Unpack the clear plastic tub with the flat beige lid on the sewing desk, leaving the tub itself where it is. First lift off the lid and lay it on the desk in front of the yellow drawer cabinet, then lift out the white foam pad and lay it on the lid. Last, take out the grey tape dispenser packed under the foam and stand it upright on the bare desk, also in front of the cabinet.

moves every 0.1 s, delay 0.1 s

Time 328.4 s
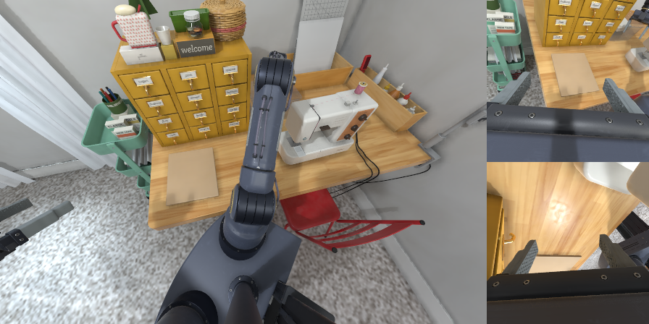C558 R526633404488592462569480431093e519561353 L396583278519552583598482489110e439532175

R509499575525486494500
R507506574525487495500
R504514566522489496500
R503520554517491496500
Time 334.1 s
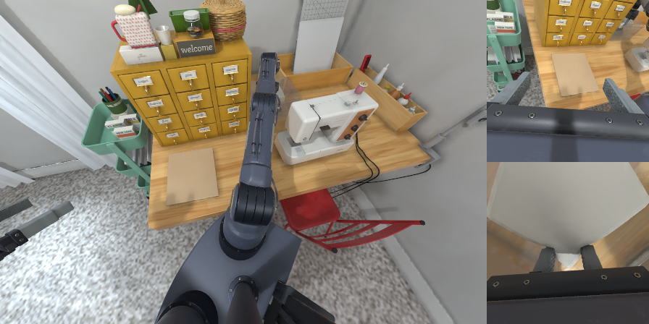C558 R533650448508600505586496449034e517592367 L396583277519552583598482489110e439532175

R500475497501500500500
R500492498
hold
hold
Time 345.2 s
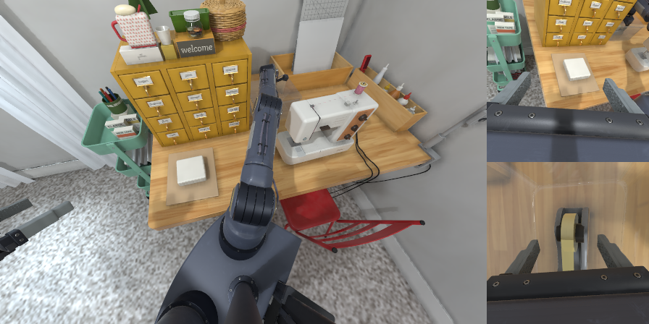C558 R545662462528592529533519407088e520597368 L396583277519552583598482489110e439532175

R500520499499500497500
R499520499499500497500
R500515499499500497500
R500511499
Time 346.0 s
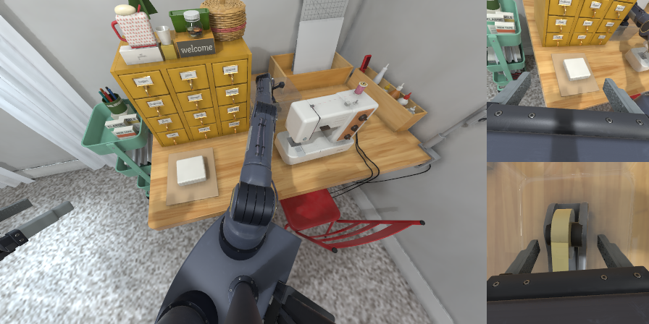C558 R544671462532591527534516407088e518605369 L396583277519552583598482489110e439532175

R500499499500500500460
R500498499500500500460
hold
R500498499500500500460
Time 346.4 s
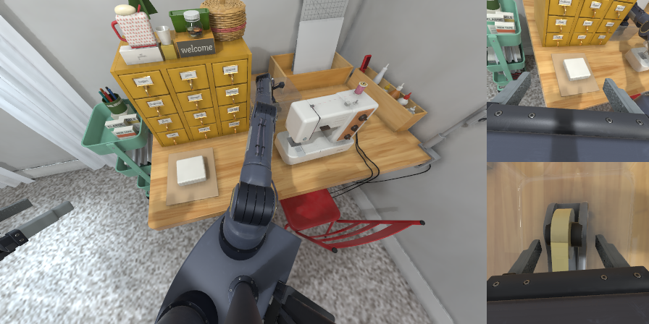C558 R544671462532591527534515407075e518606369 L396583277519552583598482489110e439532175

R500499499500500500460
R501500499501500500490
R501500499501499500490
R501500499501499500490
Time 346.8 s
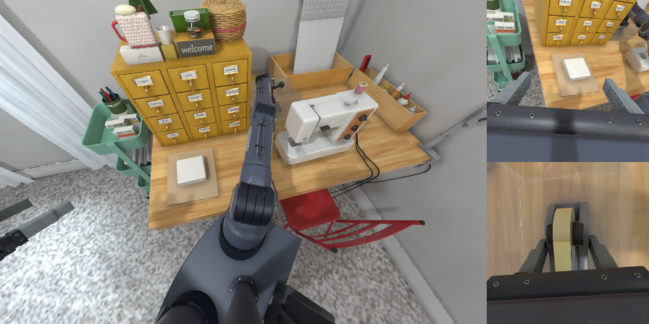C558 R544671462532591526533515407061e518606370 L396583277519552583598482489110e439532175

hold
hold
R501500500500499500500
hold
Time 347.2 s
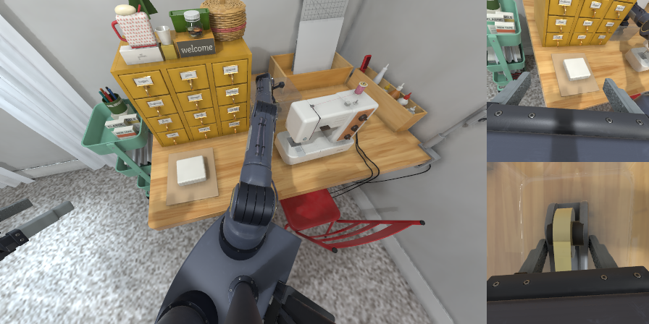C558 R544671462532591527533515407061e518605369 L396583277519552583598482489110e439532175

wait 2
R501498500
R501495500
R502489500
R502480499501500501500
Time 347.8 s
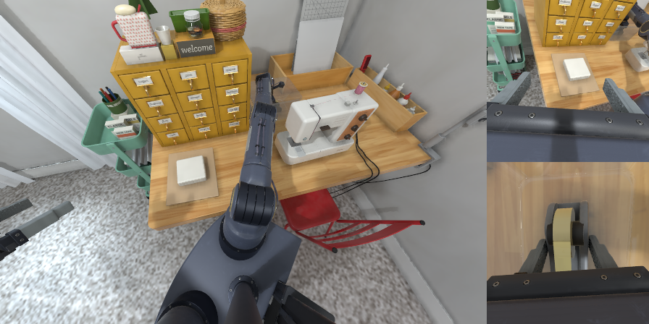C558 R544671462532591526533515407061e518606369 L396583277519552583598482489110e439532175

R502470499502500503490
R502462498502500505490
R502455497502500504490
R501455497501500503500
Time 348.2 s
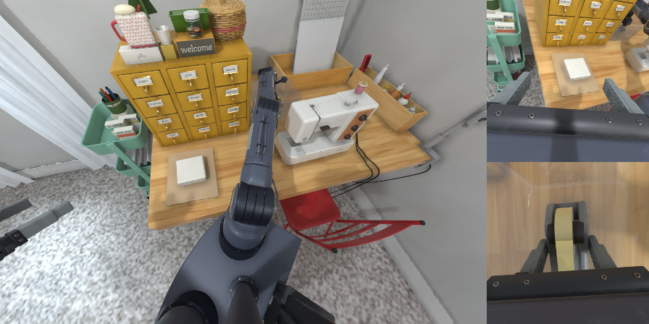C558 R545661462529592527533517407059e520599368 L396583277519552583598482489110e439532175

R499462498
R500474498
R500485498
hold
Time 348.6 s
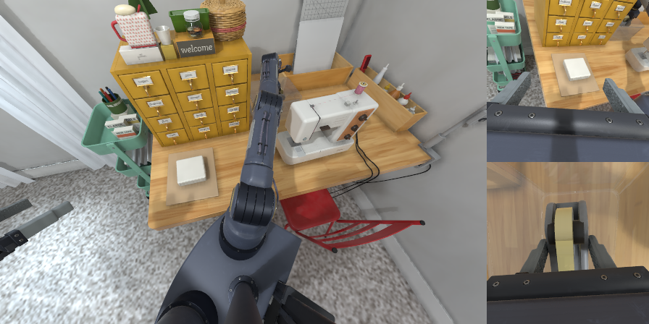C558 R545647461526592528533519407059e520593367 L396583277519552583598482489110e439532175

hold
R501497499501500500500
hold
hold
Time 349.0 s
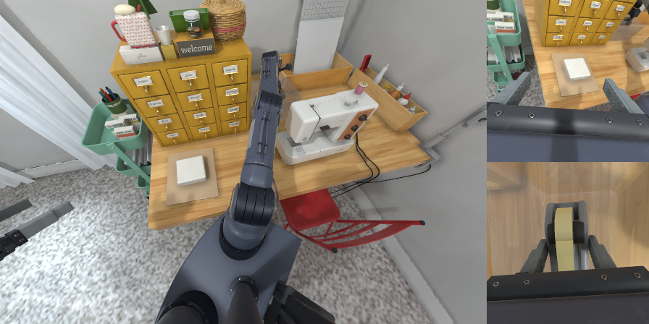C558 R546646462527592528533519407059e520592367 L396583277519552583598482489110e439532175

R501492497502498500500
R501485495505496499500
R502473491509493498500
R501465487511491497500
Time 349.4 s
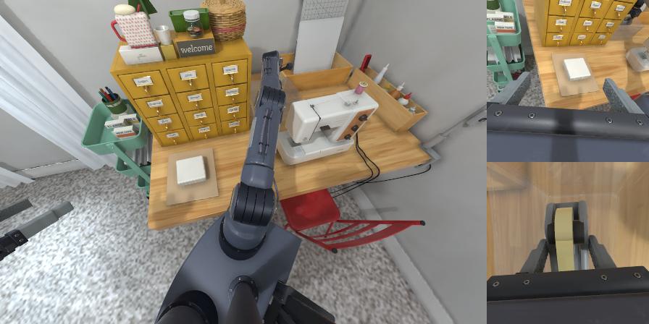C558 R546644461526591532535522409059e522585364 L396583277519552583598482489110e439532174

R500458483512490495500
R497455480512489494500
R494454475511489492500
R492457469509489492500
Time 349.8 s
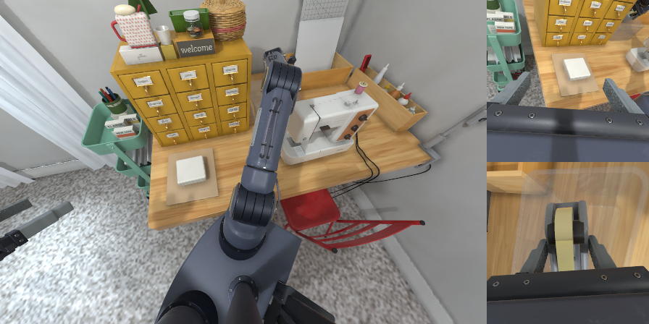C558 R546630455527582550550533420059e524560350 L396583277519552583598482489110e439532175

R488466461507489491500
R485478454504490490500
R482493449500491490500
R481503448498491492500
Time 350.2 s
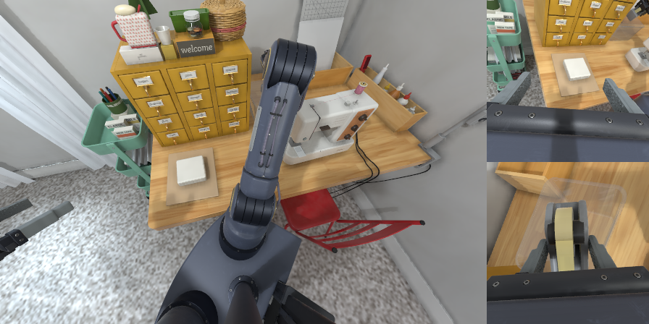C558 R541617441528573562566533432059e521542332 L396583277519552583598482489110e438532175

R480512449498491494500
R480516451498491495500
R478519453498490496500
R478519455498489498500
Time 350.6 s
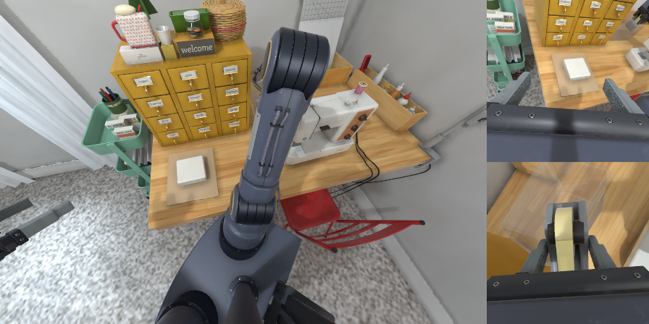C558 R532622418527572564578523442059e520533316 L396583278519552583598482489110e439532175

R476521458498488499500
R476523462498488500500
R473528463497487500500
R472530465495486500500
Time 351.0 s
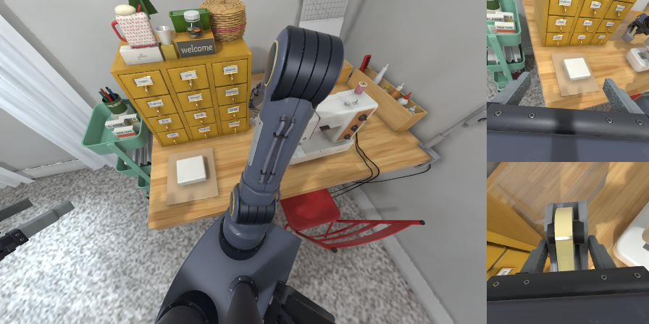C558 R523631403517573566586521454059e520532310 L396583278519552583598482489110e439532175

R470533467493486500500
R470535469491486499500
R470535469488486499500
R472533471486487498500
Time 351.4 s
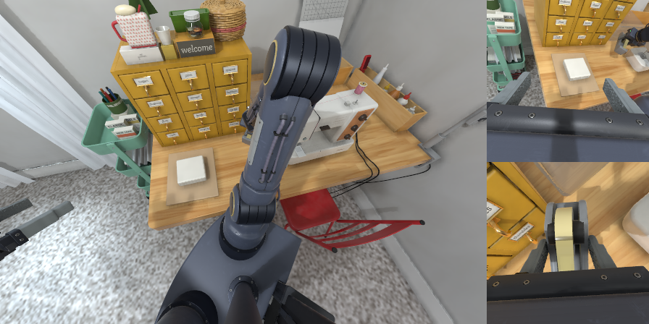C558 R510645390505579561594517470059e520533313 L396583278519552583598482489110e439532175

R473533472486488498500
R477530476488490498500e495512526
R483528481490493499500e496513526
R491524487493496499500
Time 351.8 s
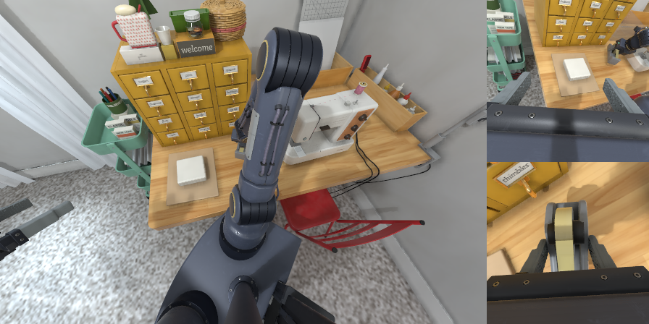C558 R499659379498590544598510485059e518536323 L396583278519552583598482489110e439532175

R495520492496498500500
R498516496
R500512498
R501508499
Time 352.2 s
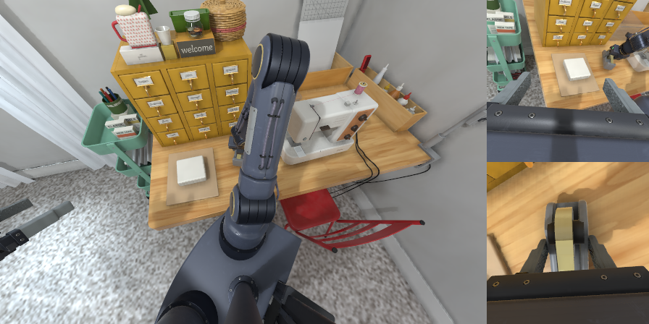C558 R496669376497593538599508488059e517542333 L396583278519552583598482489110e439532175

R501504498
R501501498
hold
R501501498
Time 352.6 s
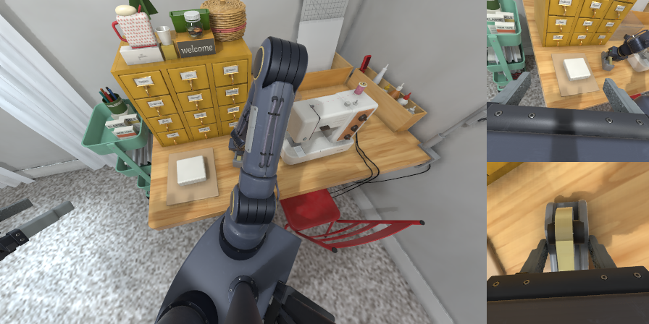C558 R496672376498592538599508487059e518544336 L396583278519552583598482489110e439532175

hold
hold
R501498499500500500500
hold
hold
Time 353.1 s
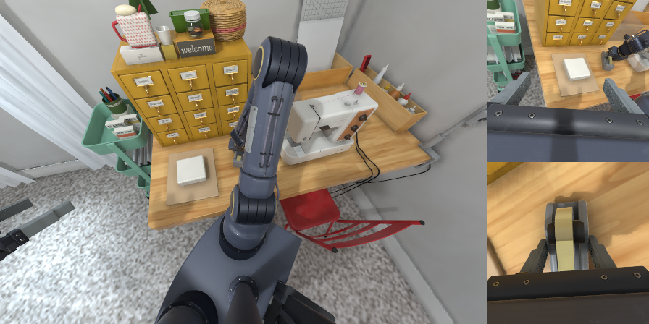C558 R496671376498592538599507487059e517544335 L396583278519552583598482489110e439532175

hold
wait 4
R500499499500500500521
hold
hold
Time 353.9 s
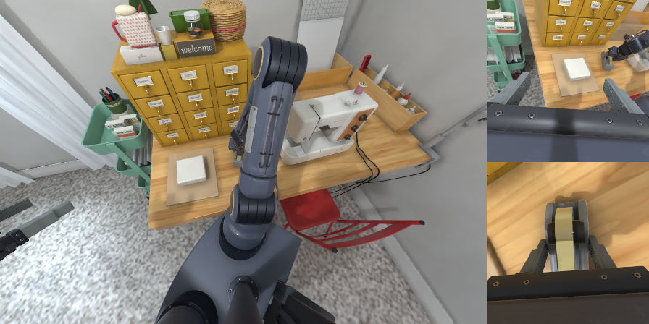C558 R496671376498593538599507487059e517544336 L396583278519552583598482489110e439532175

hold
hold
hold
R501498499500500500530
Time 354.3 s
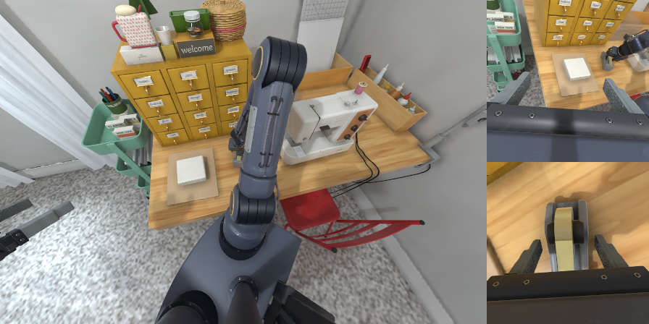C558 R496671376498593538599507487080e517544336 L396583278519552583598482489110e439532175

R501492499501500500500
R501482499502500500500
R501466500506499499500
R501453502511499498500
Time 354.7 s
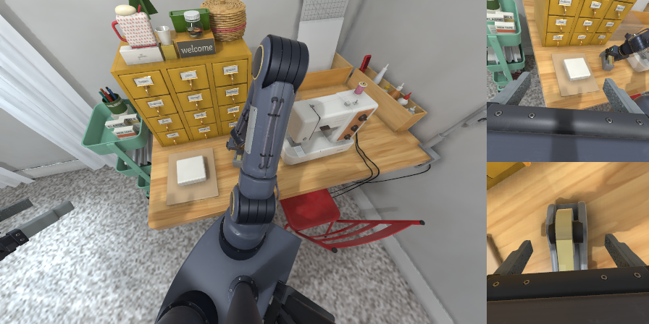C558 R496668376498592539599507487110e517541332 L396583278519552583598482489110e439532175

R501446502515499497500
R502449503516500496500
R501460502514500497500
R501475502509500498500
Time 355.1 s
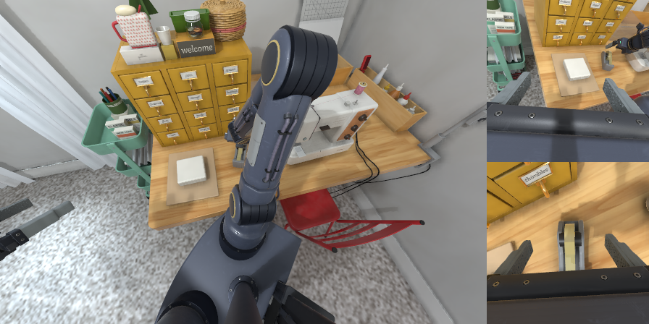C558 R497648377501583556599505490110e520532312 L396583278519552583598482489110e439532176

R501487501505500499500
hold
hold
hold
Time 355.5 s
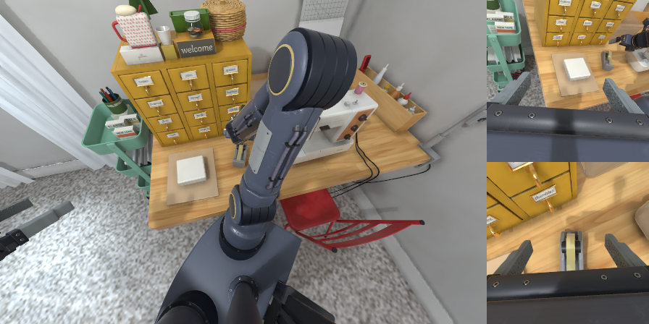C558 R497641378503578563599504490110e522531306 L396583278519552583598482489110e439532175

hold
hold
R500500500
hold
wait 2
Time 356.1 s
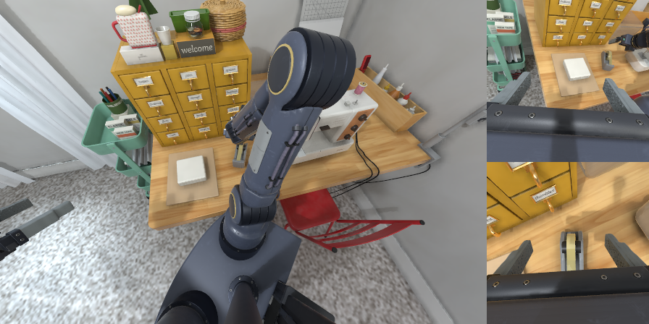C558 R497642378503578563599504490110e522531306 L396583278519552583598482489110e439532175

hold
hold
hold
hold
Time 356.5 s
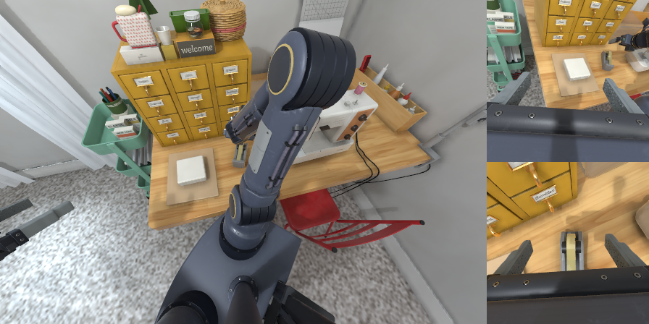C558 R497641378503578563599504490110e522531306 L396583278519552583598482489110e439532175

hold
hold
hold
hold
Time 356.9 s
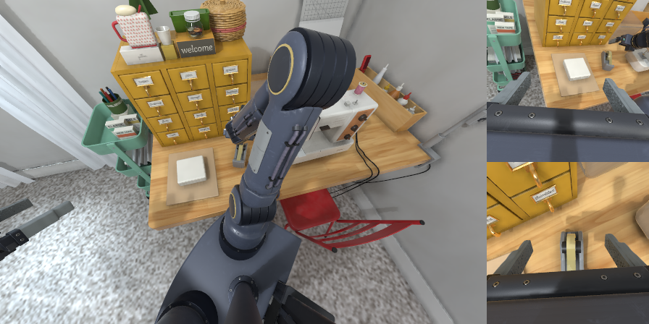C558 R497641378503578563599504490110e522531306 L396583278519552583598482489110e439532175

done
